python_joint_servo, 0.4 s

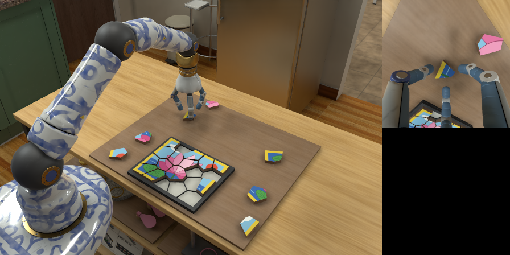R joints 3 48 6 73 -8 59 84, 622 -17 47, 2 -2 -100, 20 -98 2, 55, tips 0 -36 147, 31 18 147, -31 18 147. Torso joints 504. Base. Camera -230 -684 828, 62 48 -62, 60 -80 -2
arm.servo_j([0.053, 0.833, 0.112, 1.277, -0.135, 1.034, 1.458])
arm.gripper.move(0.055)
arm.move_thumb(0.000, -0.036, 0.147)
arm.move_index(0.031, 0.018, 0.147)
arm.move_middle(-0.031, 0.018, 0.147)
torso.move(0.504)
base.move(0.000, 0.000, 0.000)

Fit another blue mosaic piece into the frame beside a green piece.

arm.servo_j([0.055, 0.848, 0.113, 1.281, -0.134, 1.021, 1.450])
arm.gripper.move(0.045)
arm.move_thumb(0.000, -0.031, 0.147)
arm.move_index(0.026, 0.015, 0.147)
arm.move_middle(-0.026, 0.015, 0.147)
